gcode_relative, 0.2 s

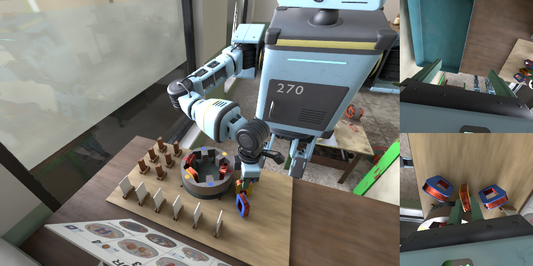R 435 -134 943, 0 -1 -100, 93 37 0, 19. L 530 371 1229, 0 0 -100, 0 -100 0, 110. Base. Camera 840 -101 1474, -71 -33 -63, -39 92 -5

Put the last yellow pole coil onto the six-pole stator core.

T1 G91 G1 X0.0 Y0.1 Z12.7 A0.0 B0.0 C0.0 S9.6
